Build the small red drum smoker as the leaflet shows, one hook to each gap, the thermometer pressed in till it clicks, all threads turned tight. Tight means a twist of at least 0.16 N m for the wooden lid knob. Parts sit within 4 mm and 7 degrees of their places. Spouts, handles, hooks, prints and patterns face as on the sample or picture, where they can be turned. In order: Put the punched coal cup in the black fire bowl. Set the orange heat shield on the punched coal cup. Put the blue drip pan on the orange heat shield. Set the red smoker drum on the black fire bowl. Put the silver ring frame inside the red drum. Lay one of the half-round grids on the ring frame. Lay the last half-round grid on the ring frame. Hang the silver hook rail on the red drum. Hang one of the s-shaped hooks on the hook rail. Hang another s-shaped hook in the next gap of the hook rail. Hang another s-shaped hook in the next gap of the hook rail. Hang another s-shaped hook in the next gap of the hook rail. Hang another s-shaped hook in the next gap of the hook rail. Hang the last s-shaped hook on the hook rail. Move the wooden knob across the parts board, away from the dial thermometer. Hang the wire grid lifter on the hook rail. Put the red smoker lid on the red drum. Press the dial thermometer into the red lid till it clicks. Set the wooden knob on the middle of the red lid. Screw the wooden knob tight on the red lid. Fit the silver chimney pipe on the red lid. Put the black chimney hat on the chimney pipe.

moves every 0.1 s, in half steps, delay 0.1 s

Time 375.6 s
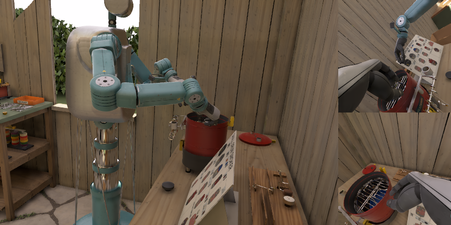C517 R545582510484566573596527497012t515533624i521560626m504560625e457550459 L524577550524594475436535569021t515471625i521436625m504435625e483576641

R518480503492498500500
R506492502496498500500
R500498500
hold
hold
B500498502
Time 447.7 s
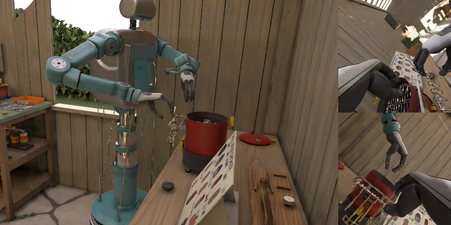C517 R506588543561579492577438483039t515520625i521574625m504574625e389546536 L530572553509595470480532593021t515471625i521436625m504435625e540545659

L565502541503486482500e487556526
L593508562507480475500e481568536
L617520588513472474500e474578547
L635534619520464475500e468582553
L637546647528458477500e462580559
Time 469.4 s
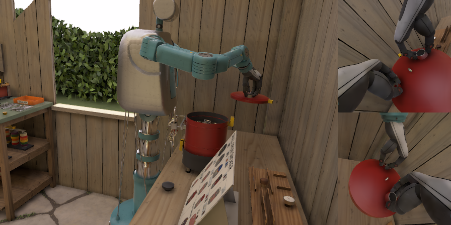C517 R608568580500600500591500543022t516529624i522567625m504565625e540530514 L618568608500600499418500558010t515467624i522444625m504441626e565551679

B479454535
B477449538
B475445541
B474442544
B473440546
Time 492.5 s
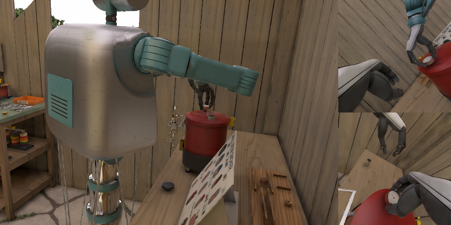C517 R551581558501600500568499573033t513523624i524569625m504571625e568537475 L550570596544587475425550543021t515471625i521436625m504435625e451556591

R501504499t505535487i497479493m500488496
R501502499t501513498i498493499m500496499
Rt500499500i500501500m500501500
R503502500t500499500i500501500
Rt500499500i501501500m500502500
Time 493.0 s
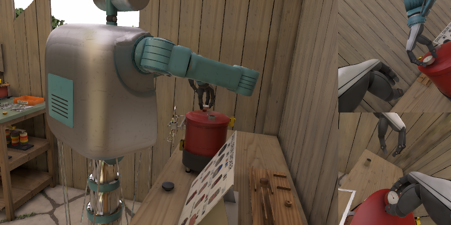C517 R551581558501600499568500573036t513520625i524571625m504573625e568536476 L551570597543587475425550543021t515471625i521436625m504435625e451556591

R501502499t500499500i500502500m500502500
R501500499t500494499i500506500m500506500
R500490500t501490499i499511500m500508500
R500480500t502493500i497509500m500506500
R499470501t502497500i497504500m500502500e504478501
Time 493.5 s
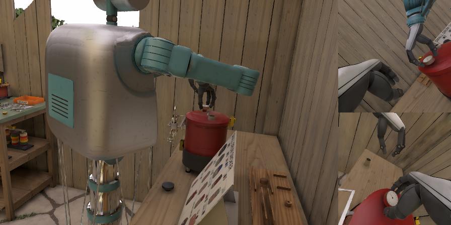C517 R551579558501600499568500573051t514513624i524579625m504579625e568536475 L551570597543587475425550543021t515471625i521436625m504435625e451556591

R500468500t501501500i498499500
R500470500
R500476500
R499486501
hold
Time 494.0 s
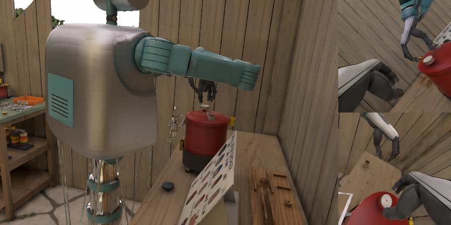C517 R551572558501600499568500573053t515512624i522580625m504580625e569532476 L551570597543587475425550543021t515471625i521436625m504435625e451556591

R500500500
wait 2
R500510500500494500500t500499500i500502500m500502500
R500520500500488500500
R500526500500488500500
R500528500500492500500
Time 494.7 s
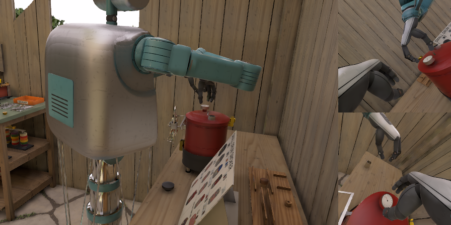C517 R551574558501600499565500576054t515512624i522581625m504581625e569532475 L551570597543587475425550543021t515471625i521436625m504435625e451556591

R500530500
R500526500
R500516500
hold
hold
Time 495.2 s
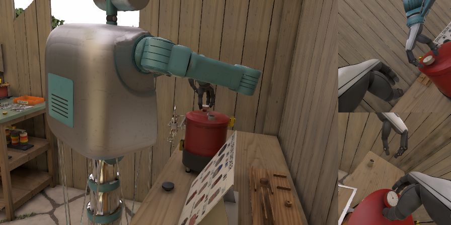C517 R551580558501600499562500578055t515512624i522582625m504582625e569536474 L551570597543587475425550543021t515471625i521436625m504435625e451556591

R500500500t500504500i500497500m500497500
Rt500509500i500491500m500492500
Rt500513500i500488500m500488500
Rt500503500i500495500m500495500
Rt500503500i499499500m501500500
Rt501507499i499497499m500501499
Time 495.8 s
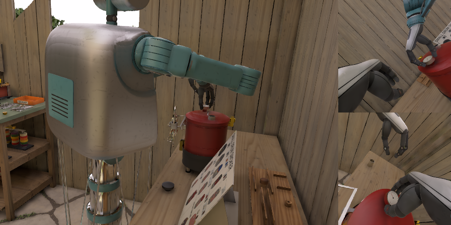C517 R551580558501600499562500578038t515520624i522573625m504573625e569536474 L551570597543587475425550543021t515471625i521436625m504435625e451556591

Rt501512498i499494499m500498499
R500500500500506500500
R501500501500512500500t501512498i500492499m500496500
R501500501500516500500
R500500500500516500500i500491498m500496499
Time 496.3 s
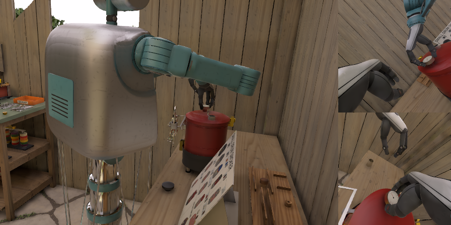C517 R551580558501600499565500576036t515522624i521573625m504574625e568536475 L551570597543587475425550543021t515471625i521436625m504435625e451556591

R500500500500514500500t502512498m500496499
R500500500500510500500t501509499i500494499m500497499
R500500500500506500500t501503500i500498500m500499500
R500498500t500499500i500501500m500501500
Ri500502500m500502500
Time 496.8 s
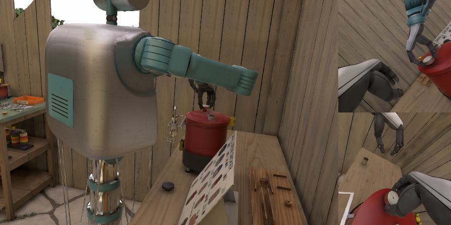C517 R551580558501600499573500568036t514521624i522573625m504573625e567537477 L551570597543587475425550543021t515471625i521436625m504435625e451556591

Rt500498500i500502500m500502500
Rt501498500i500503500m500503500
Rt501494500i500505500m500506500
Ri499505500m500505500
R500498500
R500490500
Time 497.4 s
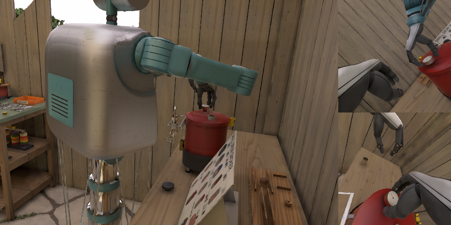C517 R551580558501600499573500568049t515515624i521579625m504580625e567537477 L551570597543587475425550543021t515471625i521436625m504435625e451556591

R500480500
R500468500500496500500e507480496
R500462500500492500500e507474496
R500466500500490500500
R500474500500490500500
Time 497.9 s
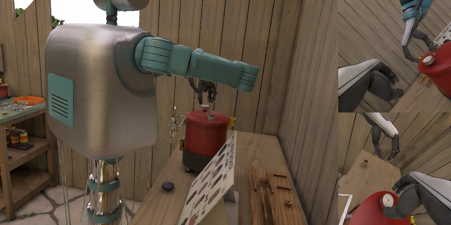C517 R551573558501600499571500571051t515514624i521580625m504580625e568533477 L551570597543587475425550543021t515471625i521436625m504435625e451556591

R500486500
R500494500
hold
hold
R524496502500494500500i500499500m500499500
R552496502500488500500
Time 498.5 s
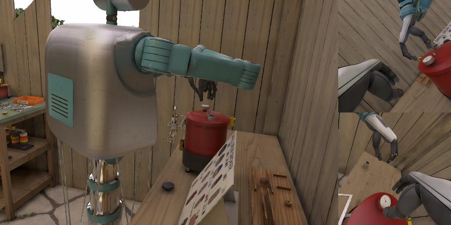C517 R551570558501600499568500573051t515514624i521580625m504580625e569531476 L551570597543587475425550543021t515471625i521436625m504435625e451556591

R582506498501482501500
R596520492501478501500
R603534485500476500500t500501500
R601542477500476500500
R596550467501474501500
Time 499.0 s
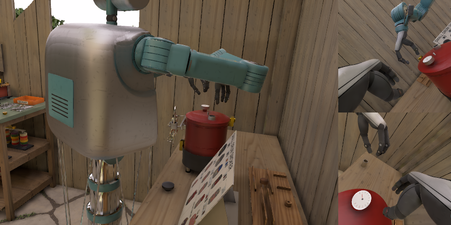C517 R572574557500600499555501583050t515514624i521579625m504579625e572531465 L551570597543587475425550543021t515471625i521436625m504435625e451556591

R591554458503474500500e503508446
R584558448501476499500
R578562443501476499500
R568566435500476500500
R561566431500476500500
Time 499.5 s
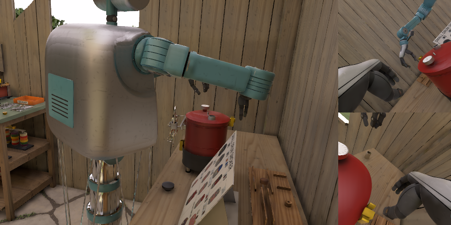C517 R595588545500600500535500594050t515514624i521579625m504579625e572535452 L551570597543587475425550543021t515471625i521436625m504435625e451556591

R554566427500476500500
R546568424501480499500
R537572421501486499500
R530574417
R523576418
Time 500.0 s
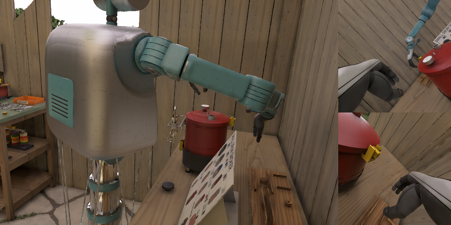C517 R608606526500600501517499598050t515514624i521579625m504579625e570541443 L551570597543587475425550543021t515471625i521436625m504435625e451556591

R517578421
R510580428
R505580439
R502566459e490524501
R500548477
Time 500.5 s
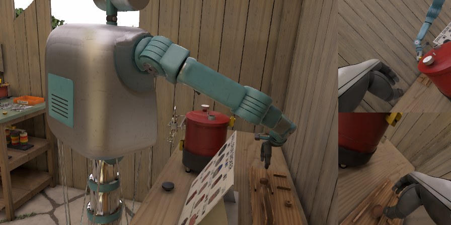C517 R612625507500600501517499599050t515514624i521579625m504579625e565549436 L551570597543587475425550543021t515471625i521436625m504435625e451556591

R500524492
R500510497
R500500500
hold
hold
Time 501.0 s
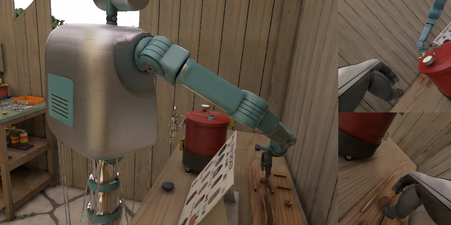C517 R613634503500600501517499599050t515514624i521579625m504579625e564552438 L551570597543587475425550543021t515471625i521436625m504435625e451556591

hold
hold
R500516500499500501500
R501530501
R501536501
R500532500
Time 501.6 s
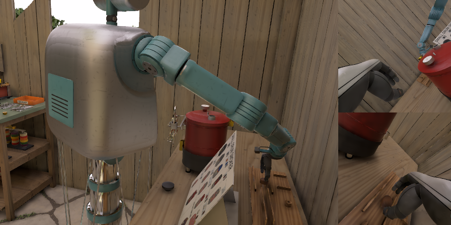C517 R613637503499600500517500599050t515514624i521579625m504579625e564554440 L551570597543587475425550543021t515471625i521436625m504435625e451556591

R499528499
R500522500t500503500i500497500m500498500
R500514500t500508500i500492500m500492500
R500506500t500512500i500488500m500488500
Rt500511500i500489500m500488500
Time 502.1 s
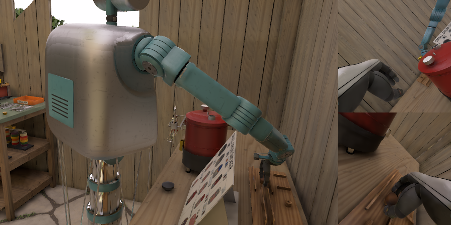C517 R613643503499600500517500599041t515519624i521574625m504575625e562558444 L551570597543587475425550543021t515471625i521436625m504435625e451556591

Rt500503500i500498500m501500500
Rt501506499i500496499m500499500
Rt501511497i500494498m500499499
Rt501512497i500492498m500496499
Rt500507498i500494498
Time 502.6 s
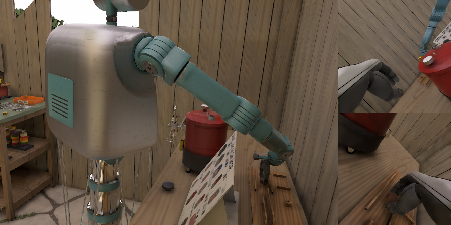C517 R612643503499600500517500599027t515527624i521568625m504569625e562558444 L551570597543587475425550543021t515471625i521436625m504435625e451556591

Ri500493499
Rt501506499
Rt501507499i500494499
R500496500
R500480500
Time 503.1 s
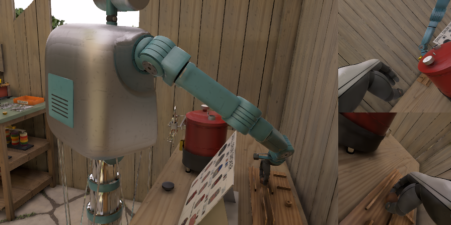C517 R612643503499600500517500599026t515526624i522567625m504568625e562558444 L551570597543587475425550543021t515471625i521436625m504435625e451556591

R501458501500498500500
R501432501500490500500
R500414506500480500500
R499404513500470500500
R497400523500464500500t501509498e520456503
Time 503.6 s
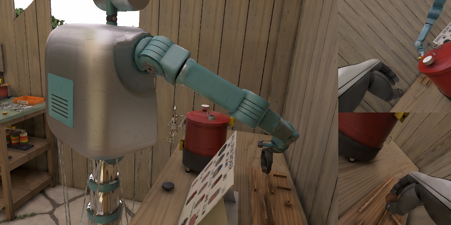C517 R613628504500600500507500600026t515526624i522567625m504568625e565551438 L551570597543587475425550543021t515471625i521436625m504435625e451556591

R497400534500462500500t502510498i499494499e520458520
R494402542499462501500t502511497i499493498m500497499
R490406549500462503500t502512497i499492498
R487408555501462501500t501512497i499490497m500496499
R481414561500462500500
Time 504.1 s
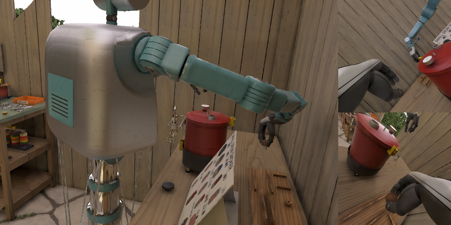C517 R611602514500600500472500596026t516527624i521567625m504568625e569541444 L551570597543587475425550543021t515471625i521436625m504435625e451556591

R474418565500464500500
R467422566500464500500
R461428566500462500500
R452432565499462501500
R443436562499462501500e495466564
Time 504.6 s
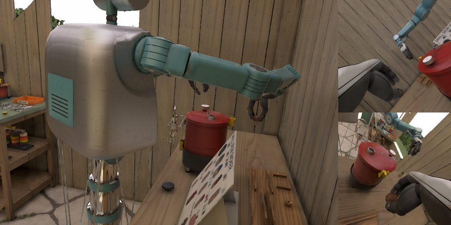C517 R603581531500600500441500581025t515527624i521567625m504567625e572534461 L551570597543587475425550543021t515471625i521436625m504435625e451556591

R432444556500462500500e497470551
R422450549500462500500
R412458539500462500500
R406464531501464501500
R399474518501464501500
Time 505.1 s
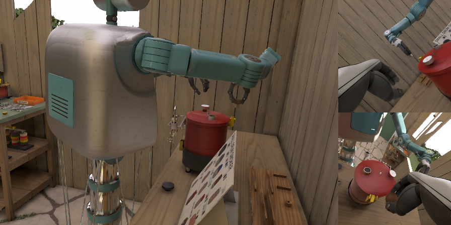C517 R583568544500600499417501556025t515527624i521567625m504567625e570528473 L551570597543587475425550543021t515471625i521436625m504435625e451556591

R395486505501462501500
R398498494499462501500e499510499
R407510485499466501500e500510494
R429524485500474503500e500514494
R458536488500482503500
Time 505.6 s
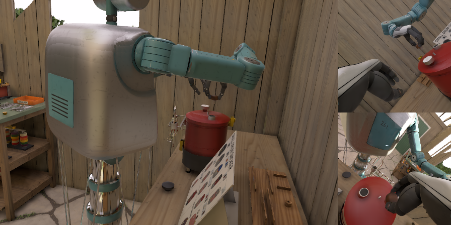C517 R557566544501600500404501526025t515527624i521567625m504567625e570530474 L551570597543587475425550543021t515471625i521436625m504435625e451556591

R482536493
R494530497500496500500
R499516499
R500506500t500512497i500491498
hold
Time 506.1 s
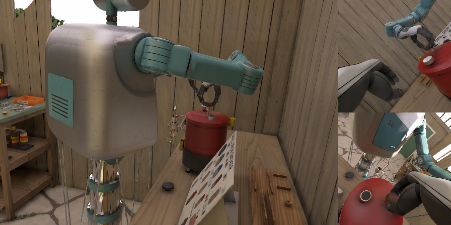C517 R553573543500600499402500520025t515527624i521567625m504567625e570533473 L551570597543587475425550543021t515471625i521436625m504435625e451556591

hold
R500500500
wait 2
R500502500
R500508500
R500510500
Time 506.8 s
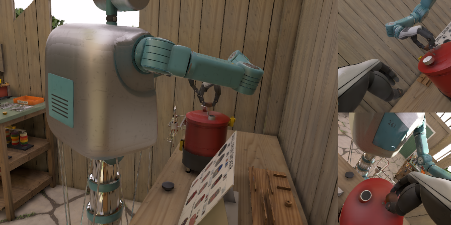C517 R553574543500600500402500520025t515527624i521567625m504567625e570534473 L551570597543587475425550543021t515471625i521436625m504435625e451556591

R500510500
R501510499
R501510499
R500510500
R500500500
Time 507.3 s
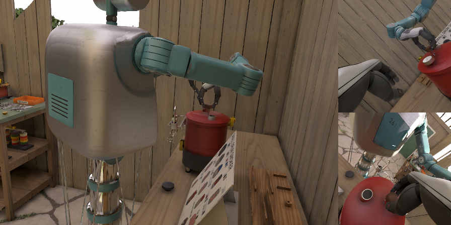C517 R553576543500600500402500520025t515527624i521567625m504568625e569535473 L550570597543587475425550543021t515471625i521436625m504435625e451556591

hold
hold
hold
hold
hold
